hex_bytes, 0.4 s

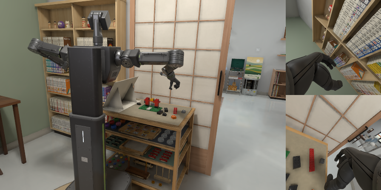R 266 341 1490, 0 100 0, 82 0 57, 26, tips 13 13 90, 13 66 92, 5 37 63, -8 34 55, -18 33 50. L -752 232 1827, -27 71 65, 27 71 -66, 41, tips 13 -12 104, 20 -66 105, 5 -66 105, -8 -33 55, -18 -33 50. Base. Camera 578, 1 25 97, 100 -3 0

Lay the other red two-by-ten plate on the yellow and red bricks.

80E7EF7F47FB7FA800AD38008008008008008008008008008008008008008008007EA80080F8008008007D0800800800800800800800800800800800800800800800889B60948
